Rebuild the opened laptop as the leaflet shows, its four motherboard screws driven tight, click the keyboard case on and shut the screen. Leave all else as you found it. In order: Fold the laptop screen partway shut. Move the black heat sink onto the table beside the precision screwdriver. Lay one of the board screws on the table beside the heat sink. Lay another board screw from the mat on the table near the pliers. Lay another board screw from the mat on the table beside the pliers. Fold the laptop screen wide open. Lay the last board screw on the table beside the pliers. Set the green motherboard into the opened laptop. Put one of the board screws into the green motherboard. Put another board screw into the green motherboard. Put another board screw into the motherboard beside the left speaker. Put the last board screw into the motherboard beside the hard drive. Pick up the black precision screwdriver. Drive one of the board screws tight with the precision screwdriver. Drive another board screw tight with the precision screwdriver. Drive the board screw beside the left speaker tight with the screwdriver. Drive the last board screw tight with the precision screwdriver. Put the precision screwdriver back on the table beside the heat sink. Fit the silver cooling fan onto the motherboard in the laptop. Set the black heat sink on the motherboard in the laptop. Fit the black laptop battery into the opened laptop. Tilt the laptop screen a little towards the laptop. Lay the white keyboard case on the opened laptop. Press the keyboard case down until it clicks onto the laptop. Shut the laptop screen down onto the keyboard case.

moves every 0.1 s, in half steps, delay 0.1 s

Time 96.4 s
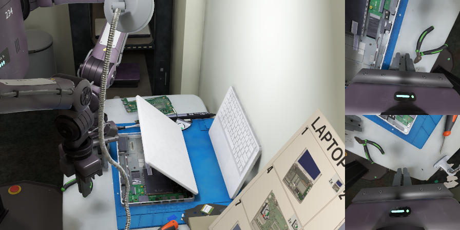C537 R449710445503600500566498425000e416603390 L452730489510597476408500462013e469626567

R561542561502514482500 L506460504506504496500
R557544559500512482500e551526547 L514460506510506492497
R551544553500510486500e545526547 L522460508514510488500
R539544541500508488500e533530537 L528456513520512484497
R525544527500506492500e522526524 L532450515524514482500
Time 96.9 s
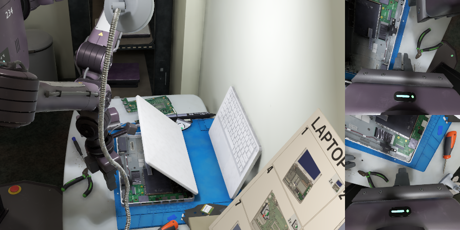C537 R464721460517599499556490418000e431611404 L455718490514597483406508467005e468617564

R512540512 L534448513524514482500
R504534504500502498500 L536452513522514482500e487446456
R500526502 L538458513518512486500e483440466
R498520502 L542464511514508490500e480442478
R498522502 L544474509508506494500e486464494
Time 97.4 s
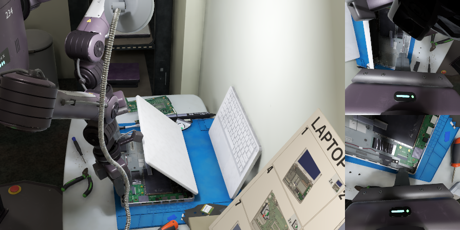C537 R468730463521598499552488416000e435617409 L465704493528596501405528483000e466602554

R498524502 L540484507504504496500e492480504
L530494507
L520498502
hold
L504502502
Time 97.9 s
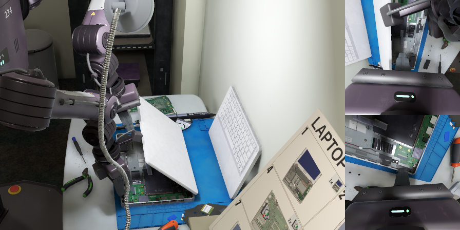C537 R468730463522598499552487416000e435618409 L474699495532595504406532488000e464597554

hold
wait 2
L502502500
L504502500
L506504498
hold
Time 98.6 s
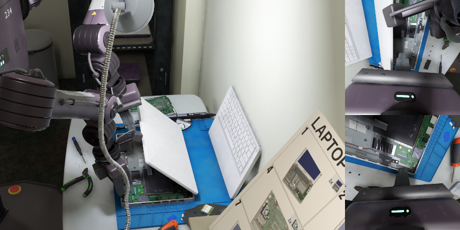C537 R468730463522598499552487416000e435618409 L474699495532595504406532487000e464597555

hold
hold
L508500502
L516494504
L526486505500500498500
L536478505500500496500
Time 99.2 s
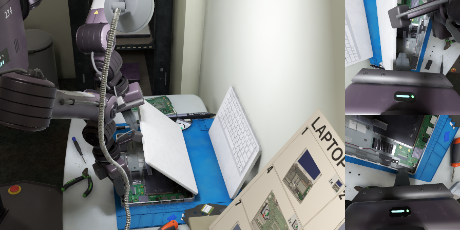C537 R468730463522598499552487416000e435618409 L477698495532595504406532487000e464597555

L548472507500500494500
L562464509500498492500
L570466509500498492500
L574470509502500492500e490480506
L578478510502500492500e492484504
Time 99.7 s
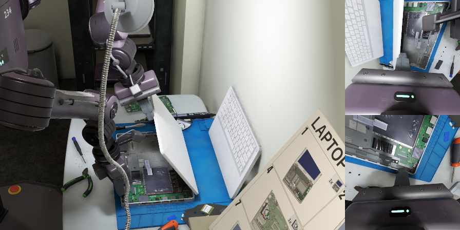C537 R468730463522598498552487416000e435618409 L489689497536593505408537487000e462594559

L582484512500500492500e496492504
L586490512500500492500
L588498512500500492500
L588506512500500492500
L588514512500500492500
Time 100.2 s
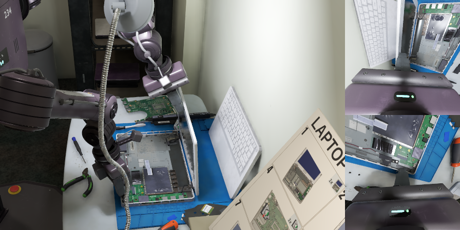C537 R468730463522598498552487416000e435618409 L509684500542591505410542488000e462592561

L588524512502500494500
L584530512500500494500
L572534509500500496500e514536490
L560534509
L544528507500500498500
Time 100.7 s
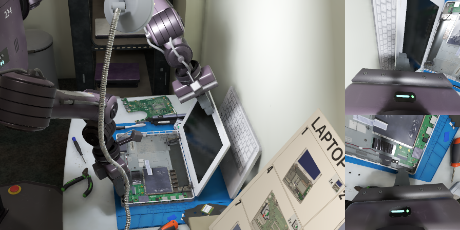C537 R468730463522598499552487416000e435618409 L530688502546589506412546488000e465599558

L528522505
L516514502
L508510502
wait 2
R498520502 L498508504
R498512502 L486508506500500500514
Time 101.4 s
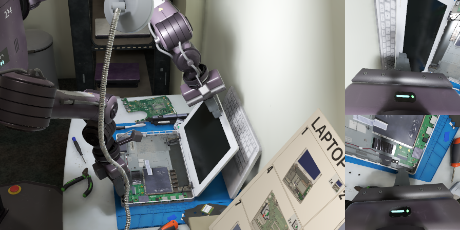C537 R468730463522598499552487416000e435618409 L534691503547588506413547488000e466602557

R496498502 L470508513500500502500
R496482502500498500514 L456506519500500504500
R496464500500498500500 L439510529498500510500
R492454496 L429518539498500514500
R484456488500498504500 L427532549498500518500e493498550
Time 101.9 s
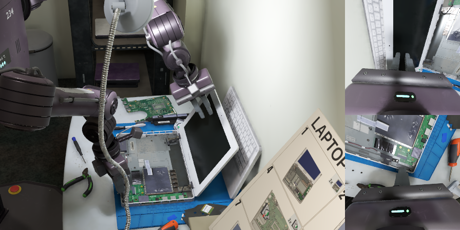C537 R468726463521598499553488416000e434615408 L524693507543590506411544488014e465601564

R474464475500494508500 L429542553498500522500e491502552
R461468463500492510500 L431546557497500526500e491512554
R449470453500490514500 L433548561497500526500e489516558
R441470447500488516500 L433548563497500526500e487518556
R439470443498486516500 L433548561497500526500e485520552
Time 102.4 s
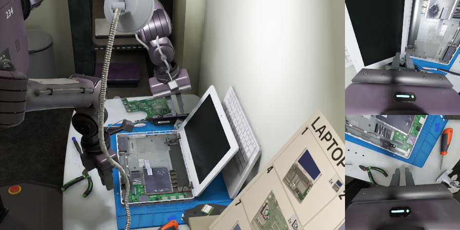C537 R459715455513599500559493419014e425607398 L505703521524597503404524487014e462604580

R445474451498488514500e445476461 L441548553496502524500e487520544
R457480461500492512500 L449550545496502522500e489532540
R471488473500494508500 L461554535498500516500e495544528
R482494484498496506500e478508482 L473554527500500510500
R490498492e488510488 L486546516500500506500
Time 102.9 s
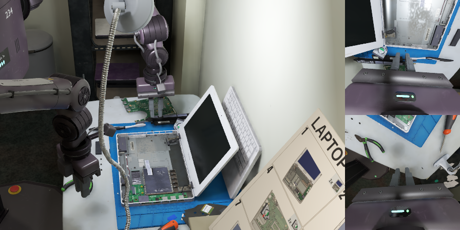C537 R446708442502600501567499426014e412603388 L489716534503600500401503487014e459612592

Re494500496 L494538508
R500502502500500500500 L496528504
L498518502
L500510500
hold
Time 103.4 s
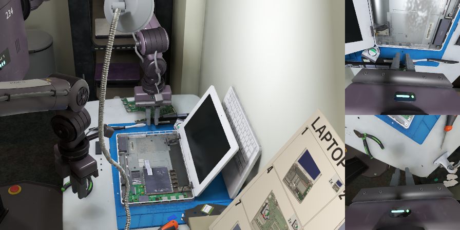C537 R445707441500600500568500426014e411604386 L487725536500600500401500487014e459617592

hold
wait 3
L498500504
L496500504
hold
hold
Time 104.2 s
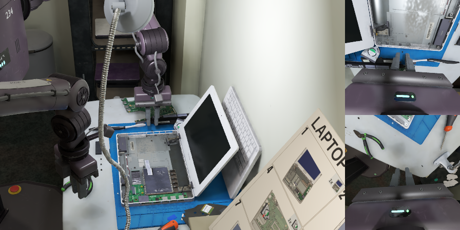C537 R445707441500600500567500426014e411604387 L487725536500600500401500487014e459617593

hold
L500508502
L500512502
L500518502
L500522502e502516500
L500526502e502522500
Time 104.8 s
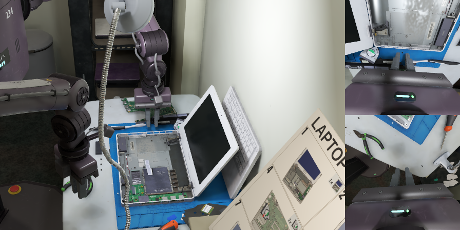C537 R445707441500600500567500426014e411604387 L487728536500600500401500487014e460620592

L500526502e502522498
L500522500
L498516502
L498512502
L500506502500498502500
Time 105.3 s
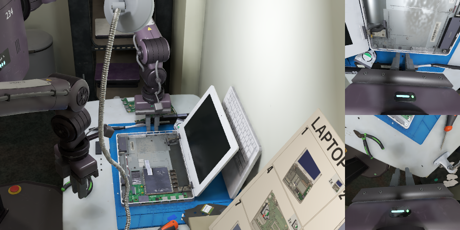C537 R445707441500600500567500426014e411604386 L487733536500600500401500487014e460623592

hold
L500506502500500500500
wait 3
L500504502500500500497
hold
hold
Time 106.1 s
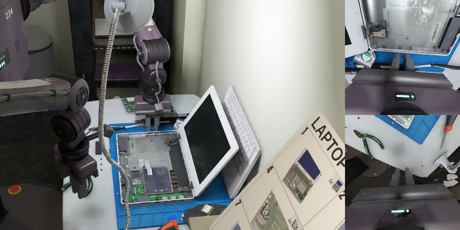C537 R445707441500600500567500426014e411604387 L487733536500600500401500487013e460623592

hold
L498504502500500500497
hold
L498504502500500500497
hold
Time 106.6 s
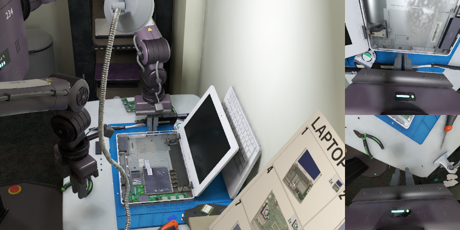C537 R445707441500600500567500426014e411604386 L487733536500600500401500487003e460623592

hold
hold
L498498502
L498490502500500500508
L500476502
L498466500
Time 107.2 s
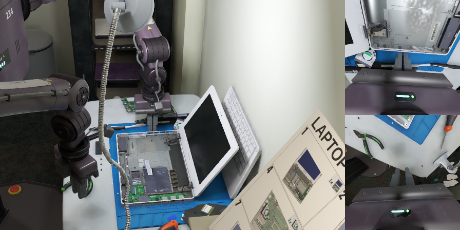C537 R445707441500600500567500426014e411604386 L487731536500600500401500487003e460623592

L494466496
L490470486500498500500
L477480470500496502500
L467490453500492500500e515490472
L455496437500490500500
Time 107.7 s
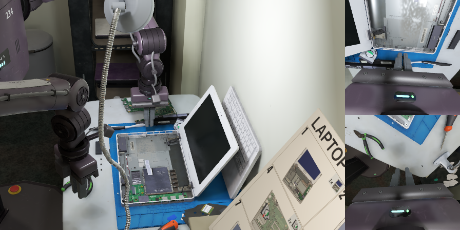C537 R445707441500600500567500426014e411604386 L484723531500600500401500484004e460620592

L447500427500490500500
L444502423498490500500
L444500421498488500500e521508434
L446500421500488500500e522506422
L444498421500488500500e518508418
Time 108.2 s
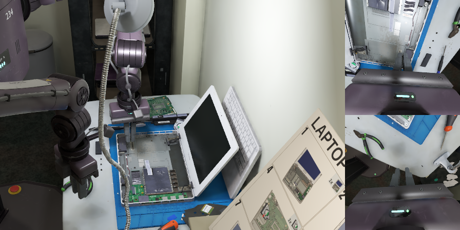C537 R445707441500600500567500426014e411604387 L469723510500600500403500474004e466621578

L444500421498488500500e514508422
L445504425498490500500
L453508433500490500500
L461516443500492500500
L473524461498494500500
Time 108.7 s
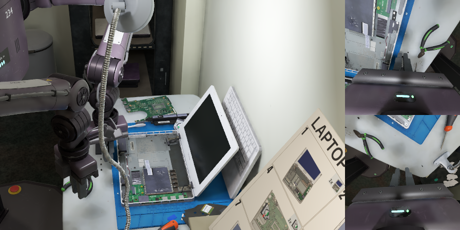C537 R445707441500600500567500426014e411604387 L456724489500600500407500464004e469625557

L482530480
L492526492
L498518500500500500500
L500510502
hold
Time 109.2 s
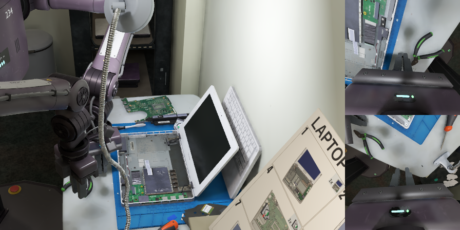C537 R445707441500600500567500426014e411604387 L453729484500600500408500462004e469630550

hold
L498508502
L498514502
L500520502
L500520502
L500516502e498502488
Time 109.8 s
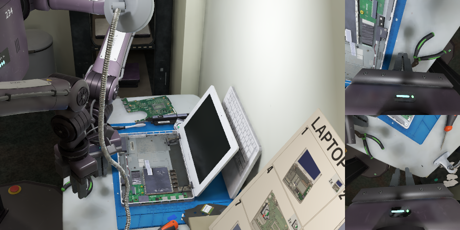C537 R445707441500600500567500426014e411604387 L453732484500600500408500462004e469632549

L500510502e500494492
Le500496496
hold
hold
hold
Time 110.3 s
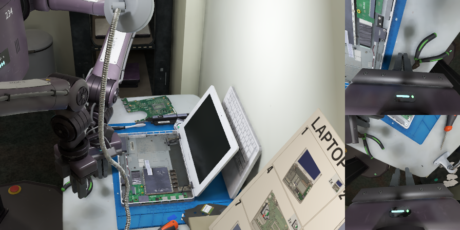C537 R445707441500600500567500426014e411604387 L453734484500600500407500462004e469632548

L498504502500500500510
L498502502
hold
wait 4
L500496502
L500490502
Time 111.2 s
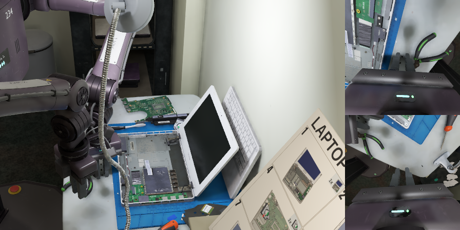C537 R445707441500600500567500426014e411604387 L452734484500600500407500462013e469632548

L500478502
L500468502500498498540
L500462504500498498540
L500460506500498500540
L502466516500492500540
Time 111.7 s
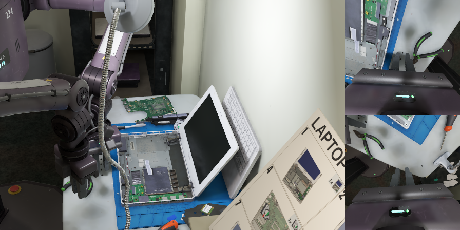C537 R445707441500600500567500426014e411604387 L453726485501600500408501461014e469627551

L505476526500486500540
L507488542500480502540
L511496554500474500540e501490552
L513500564500470500529e497494562
L515502568500466500500e495498568
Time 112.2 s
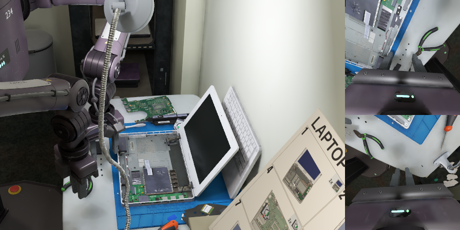C537 R445707441500600500567500426014e411604387 L455720495500600500417500445057e469625564

L515504572500464500500e491498570
L515504572500466500500e485496568
L517504570500466500500e481498568
L517502570500464500500e477500570
L515502572500464500500e473496567
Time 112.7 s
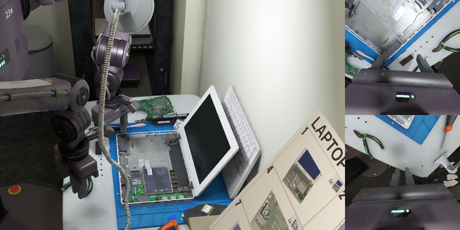C537 R445707441500600500567500426014e411604387 L459721513500600500437500422080e465625581

L515504572500466500500
L515504572500466500500
L515504572500464500500
L515504572500464500500
L515504572500466500500
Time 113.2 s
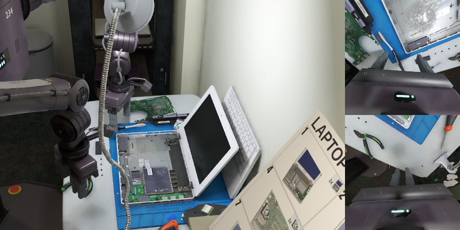C537 R445707441500600500567500426014e411604387 L463721535500600500471500404080e452625604

L515502570500466500500
L515502570500464500500e453494545
L517504570500464500500e453494541
L517504572500464500500e451498539
L515504570500466500500
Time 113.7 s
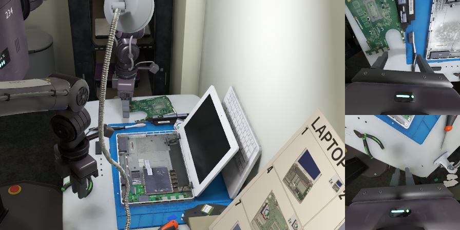C537 R445707441500600500567500426014e411604386 L467721554500600499505499400080e437625617

L515504566500468500500
L513504556500472500500
L509502546502478500500
L507502532502486500500
L506504520500490500500
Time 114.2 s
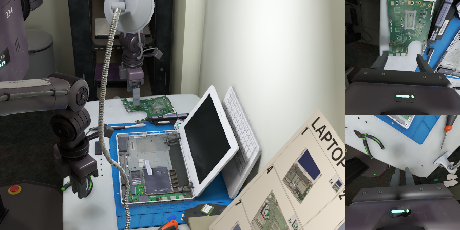C537 R445707441500600500567500426014e411604386 L470722570500600500531500405080e428626623

L502504510
hold
hold
L500510500
L500520502
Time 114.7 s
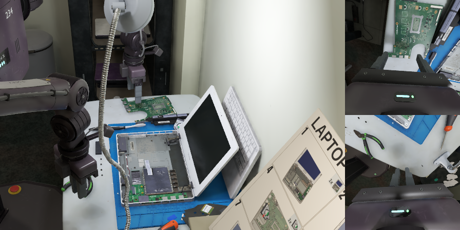C537 R445707441500600500567500426014e411604386 L471722571500600500534500406080e427626623

L500534502
L500544502
L500542502
L500532502500502500500
L500522502
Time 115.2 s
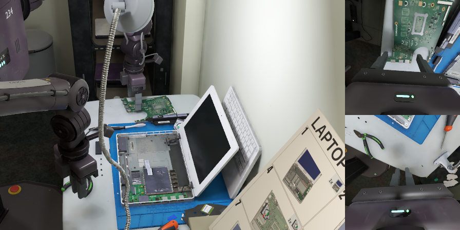C537 R445707441500600500567500426014e411604386 L471730571500600500534500406080e430628622

L500514500
hold
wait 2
L500502502500500500493
hold
hold
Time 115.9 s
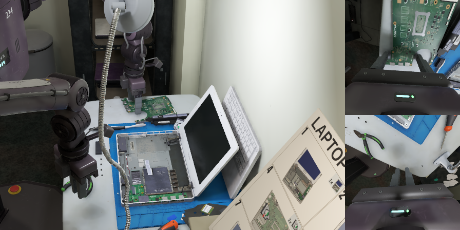C537 R445707441500600500567500426014e411604386 L471733571500600500533500406080e431628621

hold
L500502502500500500493
hold
L500502500500500500493
hold
